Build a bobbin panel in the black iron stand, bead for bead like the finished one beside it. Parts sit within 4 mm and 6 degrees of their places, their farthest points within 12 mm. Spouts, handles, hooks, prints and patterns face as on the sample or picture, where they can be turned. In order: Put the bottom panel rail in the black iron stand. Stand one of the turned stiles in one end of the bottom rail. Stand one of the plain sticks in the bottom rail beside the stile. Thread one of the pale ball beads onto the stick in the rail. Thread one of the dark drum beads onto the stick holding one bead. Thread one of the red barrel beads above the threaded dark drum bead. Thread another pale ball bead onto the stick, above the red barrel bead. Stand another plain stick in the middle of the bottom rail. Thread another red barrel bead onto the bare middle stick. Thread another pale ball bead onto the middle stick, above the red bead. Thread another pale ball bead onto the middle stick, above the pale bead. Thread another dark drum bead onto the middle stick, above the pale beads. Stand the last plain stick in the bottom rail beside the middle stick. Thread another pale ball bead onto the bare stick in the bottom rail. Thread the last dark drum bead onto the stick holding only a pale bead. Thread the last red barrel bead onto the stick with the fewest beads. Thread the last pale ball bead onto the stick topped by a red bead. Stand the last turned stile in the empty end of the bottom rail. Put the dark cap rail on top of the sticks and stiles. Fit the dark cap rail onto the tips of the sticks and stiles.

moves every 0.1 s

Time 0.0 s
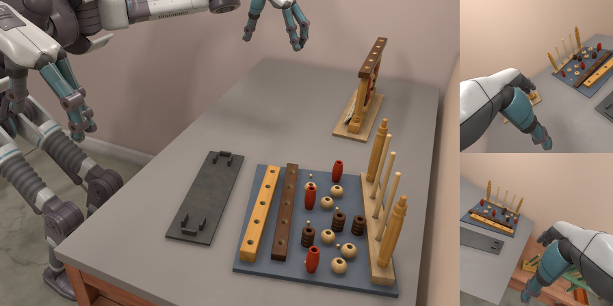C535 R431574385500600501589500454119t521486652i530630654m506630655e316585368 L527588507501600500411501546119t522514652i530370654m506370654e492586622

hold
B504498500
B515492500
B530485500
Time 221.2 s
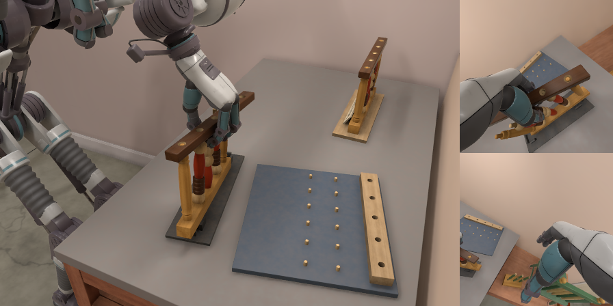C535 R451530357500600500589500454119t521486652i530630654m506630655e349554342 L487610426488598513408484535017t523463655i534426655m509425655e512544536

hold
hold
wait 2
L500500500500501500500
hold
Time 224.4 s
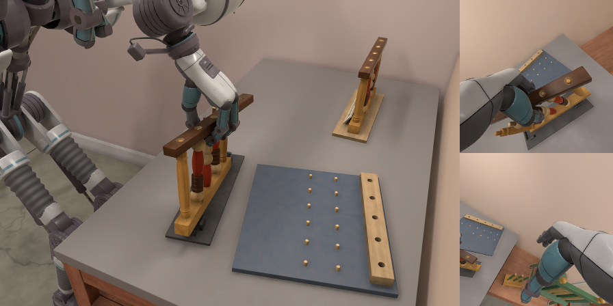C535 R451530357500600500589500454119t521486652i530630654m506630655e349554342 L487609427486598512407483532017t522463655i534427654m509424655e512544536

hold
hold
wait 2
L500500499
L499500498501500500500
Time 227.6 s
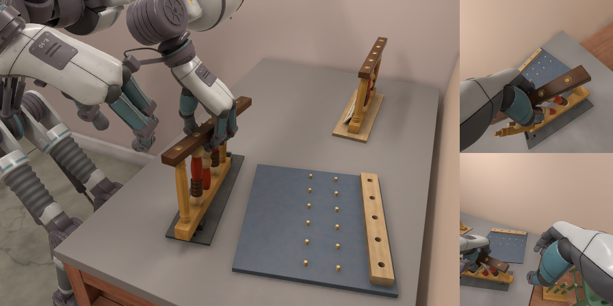C535 R461571370516592537591501458053t522521653i530594655m506594654e323571344 L486611424488598518406483531017t522463655i534427654m509424655e511544530

R504557503518499492500t500498500m500499500
R505557504517498491500t500504499i500495499m500498499
R505558504517499491500t500501500i500499500m500499500
R506558505516499492500t500501500i500499500
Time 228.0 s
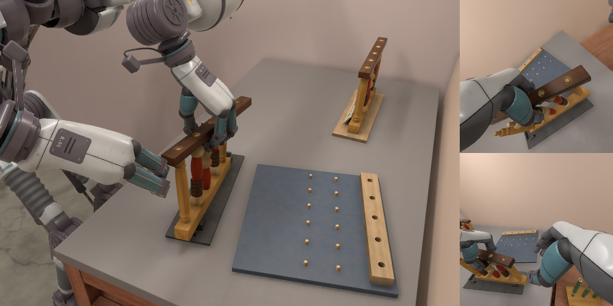C535 R464597373525576561592501461048t522523653i530591654m506592654e312574347 L486611424488598518406483531017t522463655i534427654m509424655e511544530

R506557507515499493500t500501500i500502500e494508502
R508554512513499494500i500501500e502511500
R510550517511499495500
R511539522508500496500
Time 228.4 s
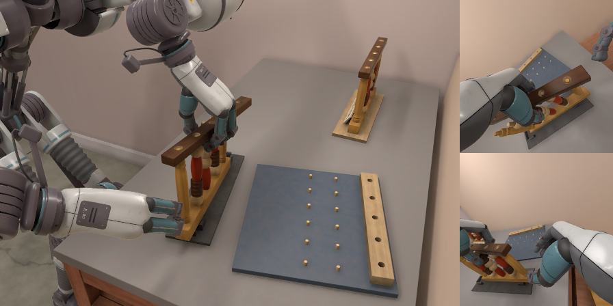C535 R468618379530560574593500462048t522523653i530592655m506592654e312580347 L486611424488598518406483531017t522463655i534427654m509424655e511544530

R511528524
R509516521501500499500
R507509517
R504505512
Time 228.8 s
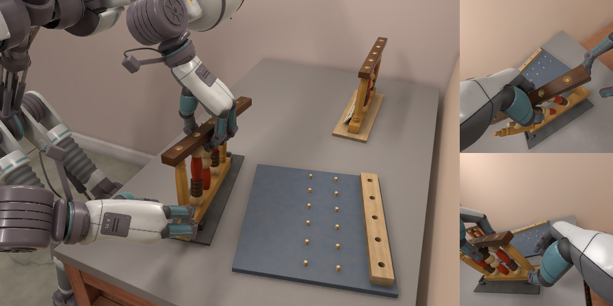C535 R471627387531557576593500462048t522523653i530592655m506592654e316585347 L486611424488598518406483531017t522463655i534427654m509424655e511544530

R503504509
R502502504
hold
hold
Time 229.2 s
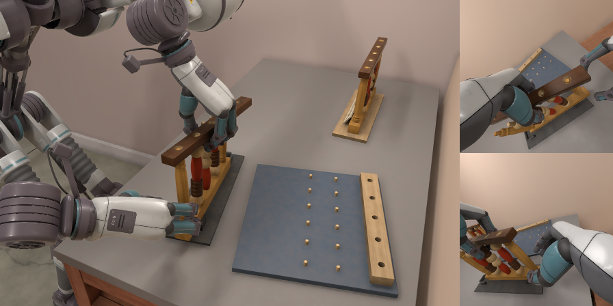C535 R472628390531557576593500462048t522523653i530592655m506592654e317585346 L486611424488598518406483531017t522463655i534427654m509424655e511544530

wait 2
R501500502t500503500i500496500m500497500
R503500505t500504500i500495500m500495500
R504501508501500500500t500504500i500495500m500495500
R505501510t500503500
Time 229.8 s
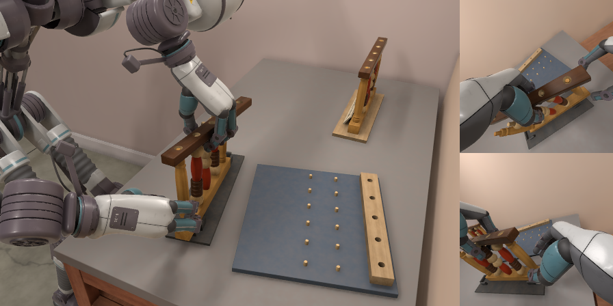C535 R473628391531557576593500462040t522527653i530588655m506588654e318586346 L486611424488598518406483531017t522463655i534427654m509424655e511544530

R505501511t500499500m499500500
R505500511t500504499i500496499m500498499
R504501509t499500500i500499500m500499500
R503501507
